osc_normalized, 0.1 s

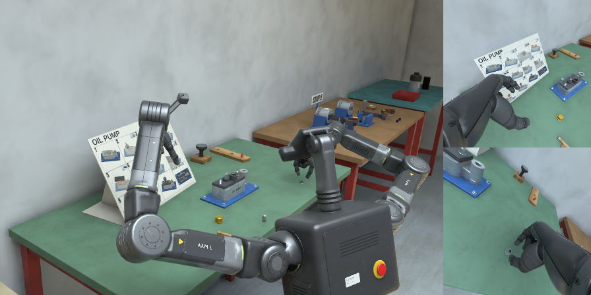R 580 -327 41, 0 0 -100, 96 29 0, 14, tips 14 26 124, 15 67 125, 6 43 74, -10 40 66, -21 39 59. L 457 330 260, 8 -49 -87, -99 -17 1, 70, tips 15 -4 125, 24 -89 126, 6 -89 126, -10 -40 66, -22 -39 60. Base. Camera -636 844 714, 80 -51 -33, -52 -85 5

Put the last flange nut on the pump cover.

[0.003, 0.000, -0.022, 0.000, 0.000, 0.000, 0.70, 0.000, 0.000, 0.000, 0.000, 0.000, 0.000, 0.000, 0.000, 0.000, 0.000, 0.000, 0.000, 0.000, 0.000, 0.000, 0.000, 0.000, 0.000, 0.000, 0.000, 0.000, -0.46, 0.000, 0.000, 0.000, 0.000, 0.000, 0.000, 0.000, 0.000, 0.000, 0.000, 0.000, 0.000, 0.000, 0.000, 0.000, 0.000, 0.000, 0.000]
